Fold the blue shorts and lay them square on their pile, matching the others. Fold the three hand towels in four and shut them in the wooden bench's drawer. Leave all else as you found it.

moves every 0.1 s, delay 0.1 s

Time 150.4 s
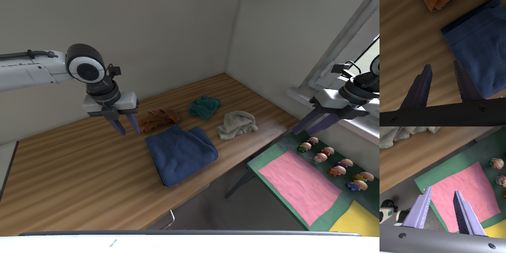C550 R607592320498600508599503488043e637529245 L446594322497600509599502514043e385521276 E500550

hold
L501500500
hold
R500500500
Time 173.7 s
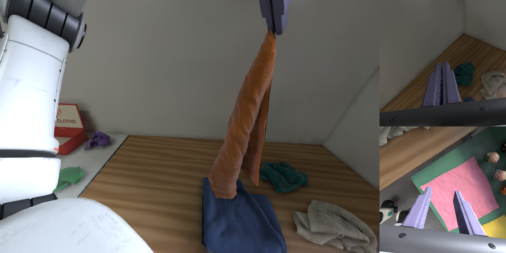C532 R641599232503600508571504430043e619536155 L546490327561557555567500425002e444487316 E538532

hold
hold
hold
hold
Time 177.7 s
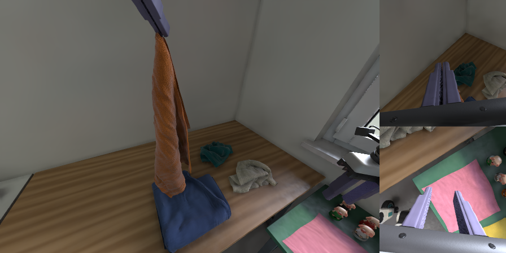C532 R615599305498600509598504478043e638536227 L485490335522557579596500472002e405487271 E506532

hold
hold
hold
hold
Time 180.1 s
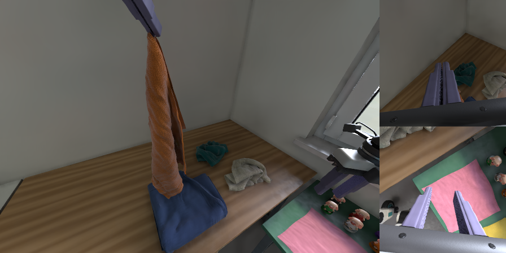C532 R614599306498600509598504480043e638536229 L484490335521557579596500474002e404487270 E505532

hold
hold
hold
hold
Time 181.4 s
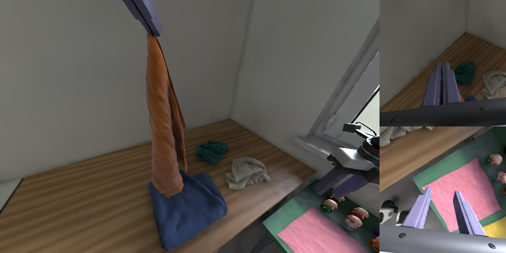C532 R614599306498600508598504480043e638536228 L484491335522558579596500474002e404487268 E505532

B450500500
B449500500
B456500500
B469500500
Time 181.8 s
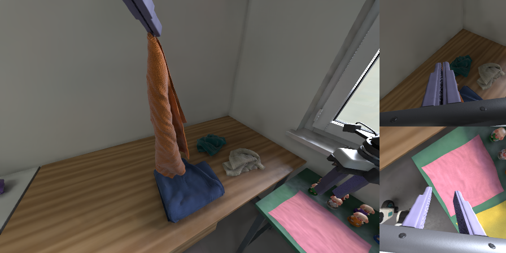C531 R615599307498600509598504480043e638536229 L484490334522557579596500474002e404487270 E505532

B485500500
B497500505
B500500517
B497500531
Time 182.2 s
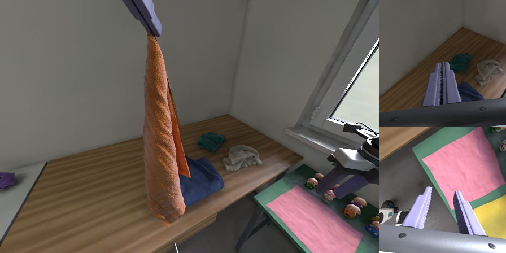C532 R614599306498600509598504480043e638536228 L484491335521558579596500474002e404487269 E505532

R499499500 L498499498 B493499544
B490499555
R499500501500499500500 B488499563
L499500500500499500500 B488500569
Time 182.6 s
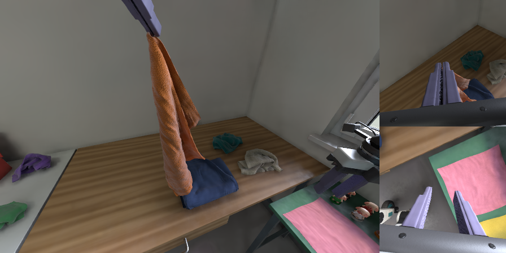C532 R614599307498600509598504480043e638536229 L484490335522557579596500473002e404488269 E505532

B488500573
B488499574
B488499571
B489499565
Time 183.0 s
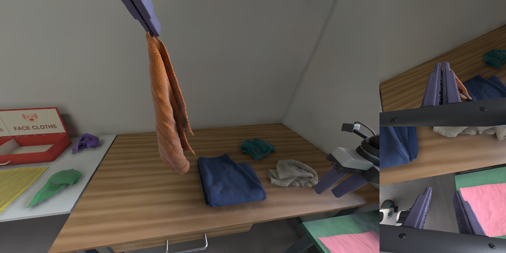C532 R614599307498600508598504480043e638536229 L483490334521557579597500474002e404488269 E505532

B490500558
B492500548
L501500500 B494500536
R501500499 B496499523
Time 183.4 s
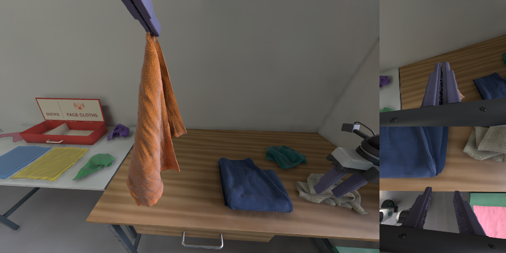C532 R614599307498600508598504480043e638536229 L483490334521557579597500474002e404487269 E505532

hold
R502500499500501500500 L502500500
hold
R500500500500500500500 L500500501
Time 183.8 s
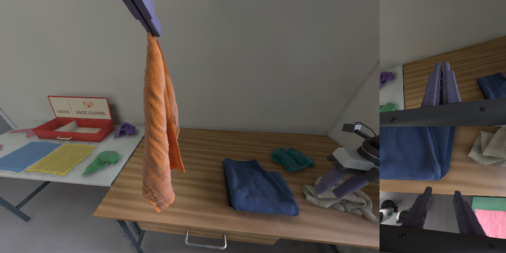C532 R615599306498600508598504479043e638536229 L484490334521557579597500474002e404487269 E505532

hold
hold
hold
hold
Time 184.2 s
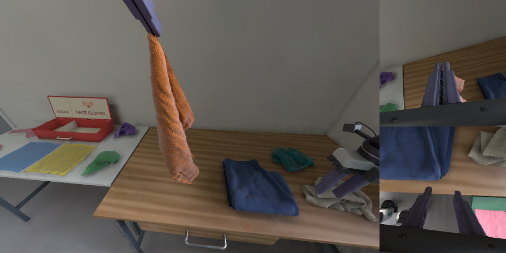C532 R615599306498600508598504480043e638536229 L484490335521557579597500474002e404487269 E505532

hold
hold
hold
hold
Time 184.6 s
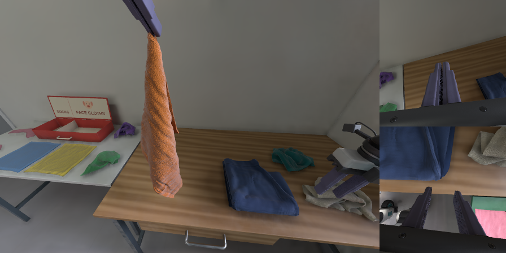C532 R615599306498600508598504480043e638536229 L484490335521557579597500474002e404487269 E505532

hold
hold
hold
hold
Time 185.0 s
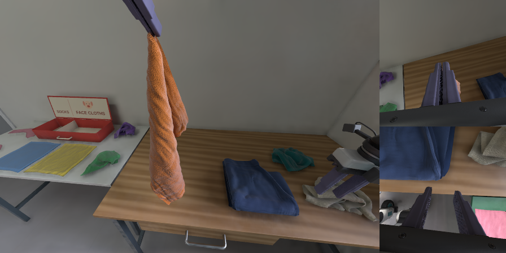C532 R615599306498600508598504480043e638536229 L484490335521557579597500474002e404487269 E505532

hold
hold
hold
hold
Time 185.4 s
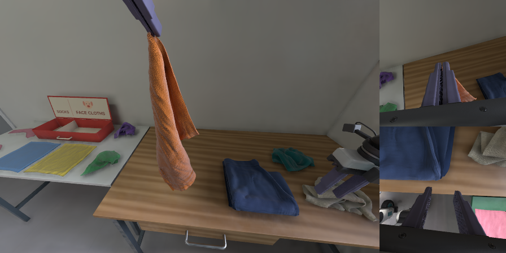C532 R615599306498600508598504480043e638536229 L484490335521557579597500474002e404487269 E505532

hold
hold
hold
L500502506
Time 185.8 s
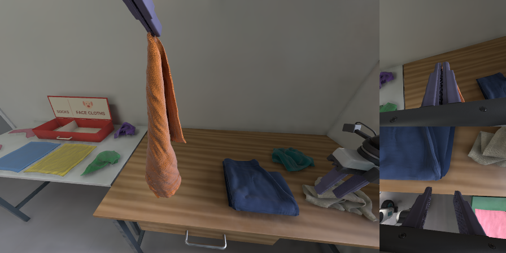C532 R615599306498600508598504480043e638536229 L484490335521557579597500474002e404487269 E505532

L499505512499500500500
L498508518498500501500
L498509523
L498509524499500500500
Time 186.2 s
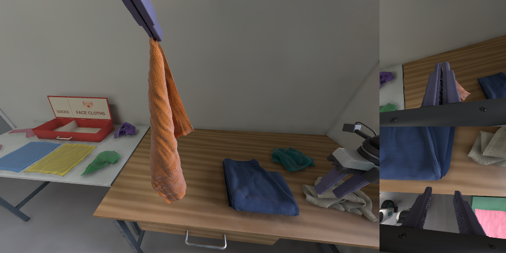C532 R615599306498600508598504480043e638536229 L483493342521559578597501474002e405489272 E505532

L498510524498500500500
L497510524
L498510525498499501500
L498510524e506503507
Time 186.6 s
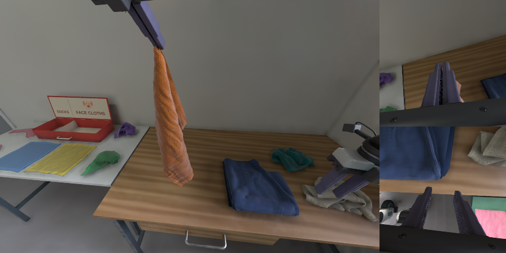C532 R615599306498600508598504480043e638536229 L482498353520562576597500474002e407492277 E505532

L498509524498500500500e505503506
L498509524
L498510524498500500500
L498510524498500501500
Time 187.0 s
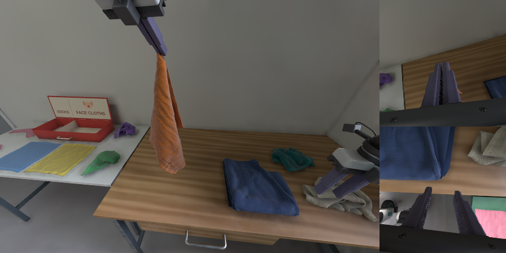C532 R615599306498600508598504480043e638536229 L482502363520564574596500474002e410494280 E505532

L498510524
L498510524499500501500
L497509523
L498507518499499500500
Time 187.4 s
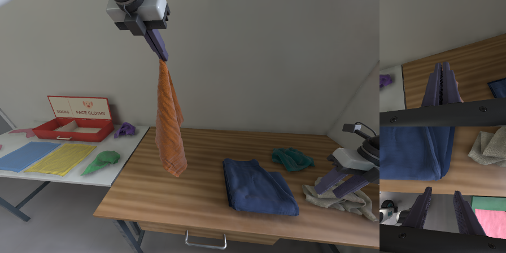C532 R615599306498600508598504480043e638536229 L481507374520566572596500473002e414497285 E505532

L499504512499499500500
L500502506
L500500501
hold
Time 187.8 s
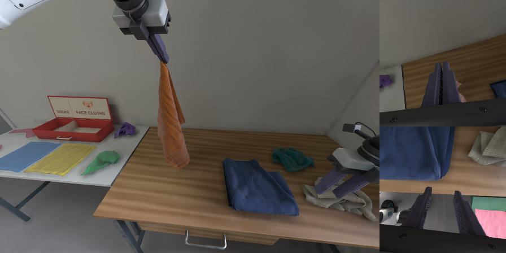C532 R615599306498600508598504480043e638536229 L480508377519567572597500474002e416498286 E505532

hold
hold
hold
hold
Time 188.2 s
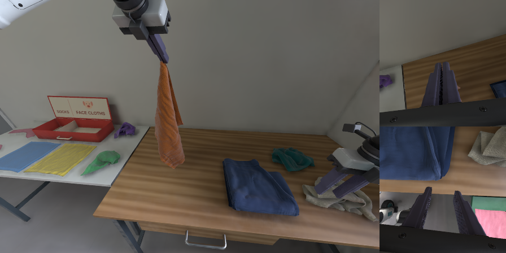C532 R615599306498600508598504480043e638536229 L480508377519567572597500474002e416498286 E505532

R497500501500501501500
R492499503501502503500
R486499506502504504500
R480498508503506506500
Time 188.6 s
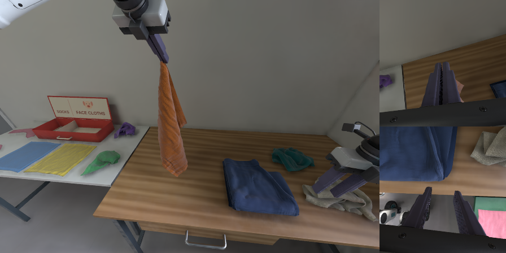C532 R611599308495599510597507477043e638536230 L480508377519567572597500474002e416498286 E505532

R474497511503507509500
R468496512503509511500
R462494513502512514500
R457491513502513516500e498496506
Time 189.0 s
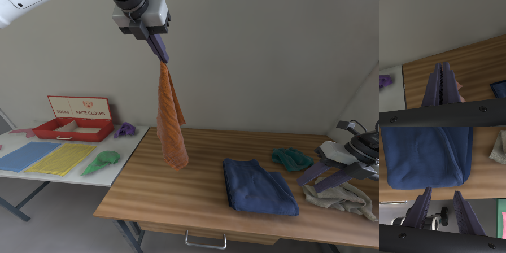C532 R598597313481597516590524464043e637536232 L480508377519567572597500474002e416498286 E505532

R452488514501515518500e498495507
R447484514499517521500e497497510
R444481513497518523500e497498510
R442476513495520525500e497499510
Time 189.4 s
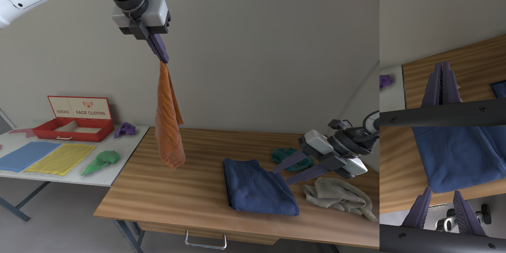C532 R575590319458588522568547443043e636535236 L480508377519567572597500474002e416498286 E505532

R440472511492521527500e497497509
R439468510489521529500e496497511
R440464509485522531500e496498511
R442460508481523533500e495498512
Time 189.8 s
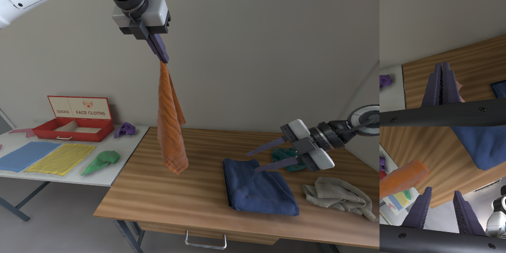C532 R549577324432568527522554419043e634533241 L480508377519567572597500474002e416498286 E505532

R445457508477523534500e495497512
R449455508474522534500e494496513
R454455508470521535500
R459456510467521535500
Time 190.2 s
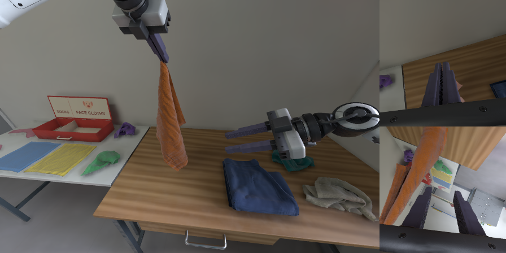C532 R526558327414540532472516405043e632531247 L480508377519567572597500474002e416498286 E505532

R465458511464520535500
R470461512462518535500
R476466514460517535500
R481472516458517534500
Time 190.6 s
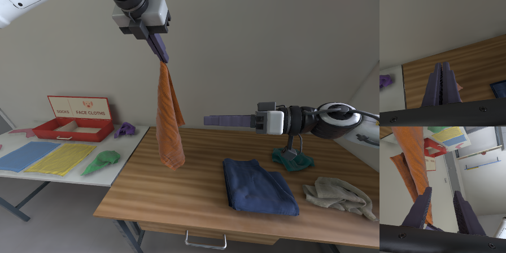C532 R513541333410515542457446428043e628530253 L480508377519567572597500474002e416498286 E505532

R486478517458516533500
R489485518458515532500
R492493518458515532500
R495500517458515530500e491498512
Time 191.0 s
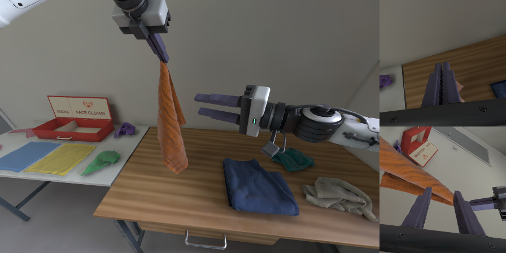C532 R508534341418504557486402487043e624528259 L480508377519567572597500474002e416498286 E505532

R498506515459515529500e491496511
R499511513461515527500e492496510
R500517511463515525500e492498510
R502521509466515523500e492496509
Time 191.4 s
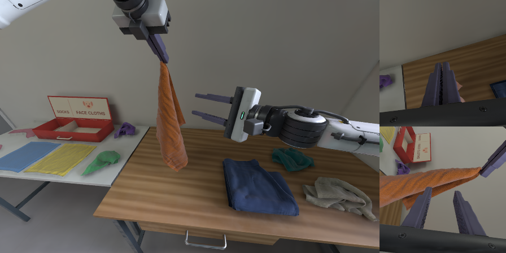C532 R507539346429511570530415543043e621527263 L480508377519567572597500474002e416498286 E505532

R503523506468515521500e491496509
R504524503470515520500e492497508
R504526500472515517500e493495507
R505526498475514515500e493495506
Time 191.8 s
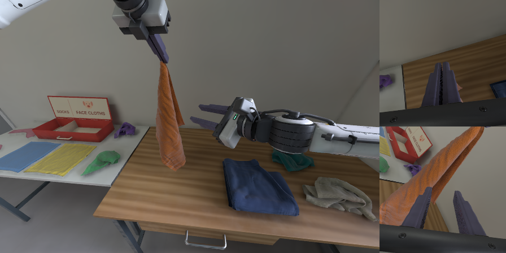C532 R509550348441525577563454563043e617526267 L480508377519567572597500474002e416498286 E505532

R505525496478514513500e493496506
R505523495480513511500e495497505
R504520494483511509500e494498505
R504517495486510507500e496498504
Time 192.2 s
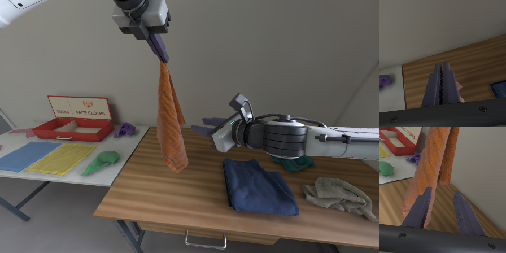C532 R511560346451539578580486558043e615525269 L480508377519567572597500474002e416498286 E505532

R504515495489508505500e496497503
R503511496492506504500
R503507497494505503500
R501504498496503502500
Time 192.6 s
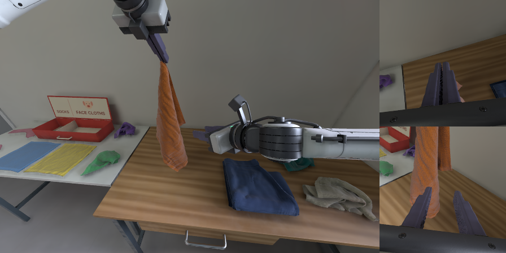C532 R512565344456546577586499550043e613524270 L480508377519567572597500474002e416498286 E505532

R500502499
hold
hold
hold
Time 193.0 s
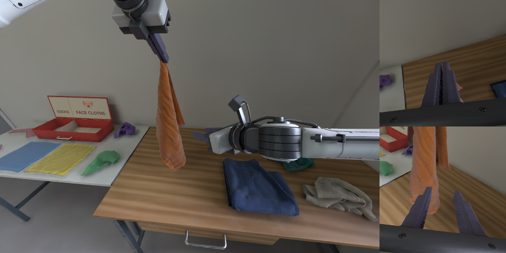C532 R512565344456547577587500550043e613525271 L480508377519567572597500474002e416498286 E505532

hold
hold
hold
hold
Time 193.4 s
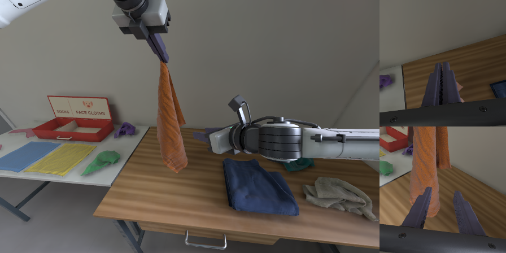C532 R512565344456547577587500550043e613525271 L480508377519567572597500474002e416498286 E505532

hold
hold
hold
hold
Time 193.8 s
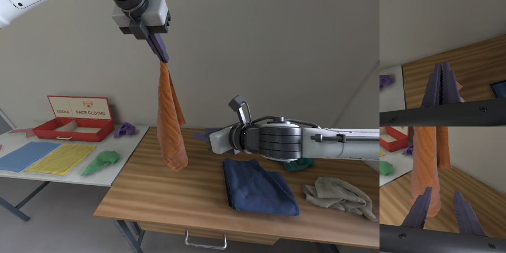C532 R512565344456547577587500550043e613524271 L480508377519567572597500474002e416498286 E505532

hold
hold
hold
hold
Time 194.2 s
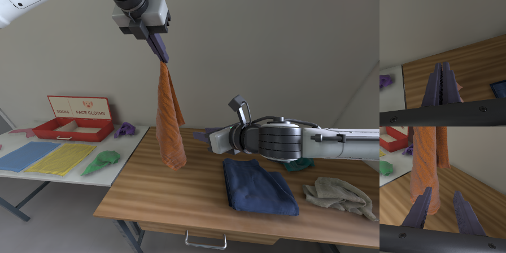C532 R512565344456547577587500550043e613524271 L480508377519567572597500474002e416498286 E505532

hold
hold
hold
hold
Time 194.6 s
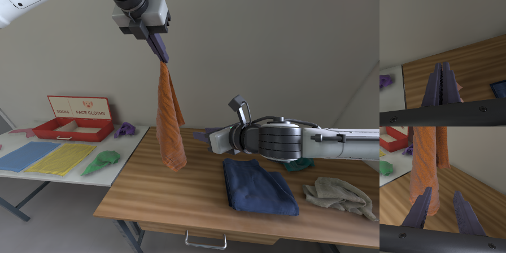C532 R512565344456547577587500550043e613524271 L480508377519567572597500474002e416498286 E505532

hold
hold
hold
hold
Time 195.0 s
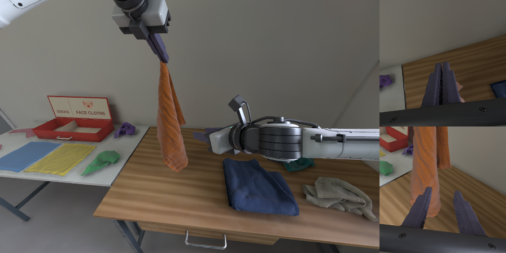C532 R512565344456547577587500550043e613524271 L480508377519567572597500474002e416498286 E505532

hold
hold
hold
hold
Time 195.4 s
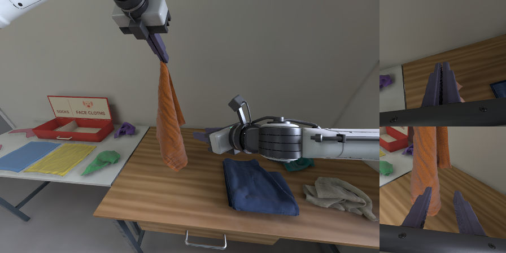C532 R512565344456547577587500550043e613524271 L480508377519567572597500474002e416498286 E505532

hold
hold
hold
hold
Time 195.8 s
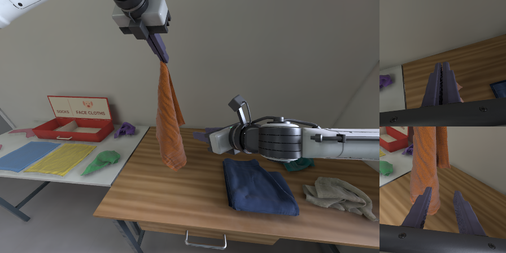C532 R512565344456547577587500550043e613524271 L480508377519567572597500474002e416498286 E505532

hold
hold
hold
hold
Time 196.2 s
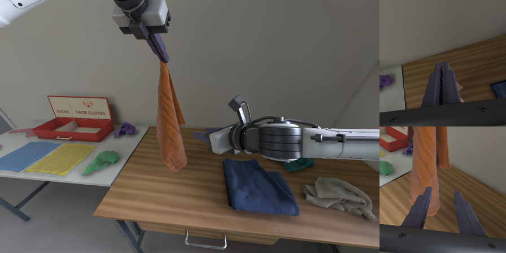C532 R512565344456547577587500550043e613524271 L480508377519567572597500474002e416498286 E505532

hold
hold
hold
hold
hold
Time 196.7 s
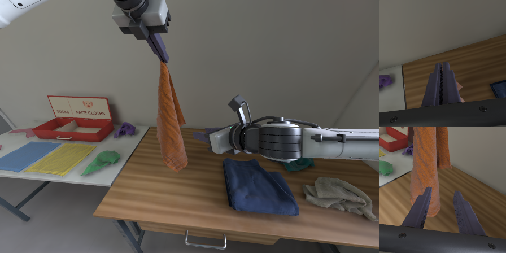C532 R512565344456547577587500550043e613524271 L480508377519567572597500474002e416498286 E505532

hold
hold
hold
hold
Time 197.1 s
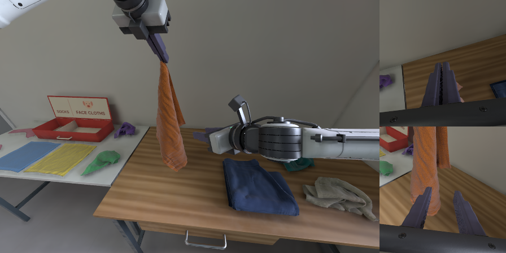C532 R512565344456547577587500550043e613524271 L480508377519567572597500474002e416498286 E505532

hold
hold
R500501507500496500500
R499502516500491500500
R500503525500487500500e503494496
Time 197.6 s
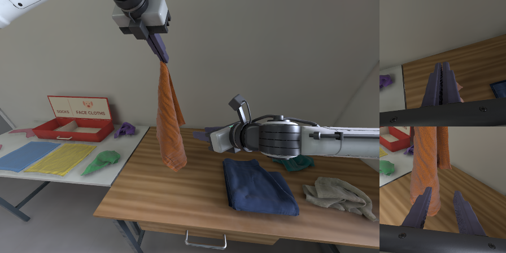C532 R512566347451547574584500555043e614525270 L480508377519567572597500474002e416498286 E505532

R501502529501485500500e498486498
R501500524501488501500
R501499515501492501500
R499502509500494500500e488478502
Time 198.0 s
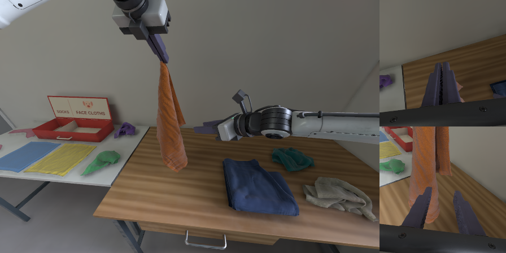C532 R513567357439546564572500569043e612519269 L480508377519567572597500474002e416498286 E505532

R500501510500495500500e483471502
R502498514501497500500e491492504
R503498513501496500500e504522506
R502502513500493500500e510544508
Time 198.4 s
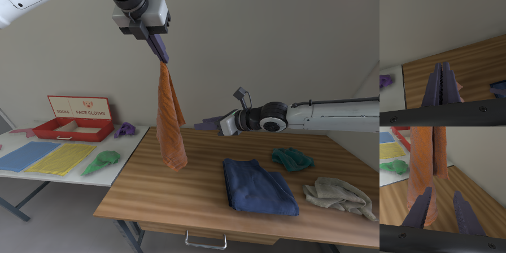C532 R513566362435546560568500573043e610516271 L480508377519567572597500474002e416498286 E505532

R500502517500489500500
R499502519501488500497
R496503520501486500500
R492503520501484501500
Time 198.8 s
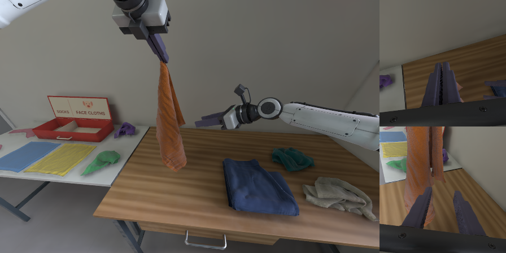C532 R512567370425546548554500584043e607537277 L480508377519567572597500474002e416498286 E505532

R484505517501486501500
R477508514502491501500
R477507511501495500500
R482506509
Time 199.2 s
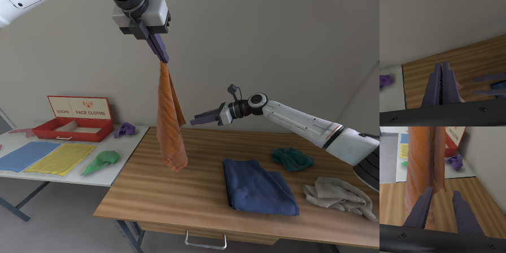C532 R504570376417544535539500592040e593545285 L480508377519567572597500474002e416498286 E505532

R490503505
R497502502501501500500
hold
hold
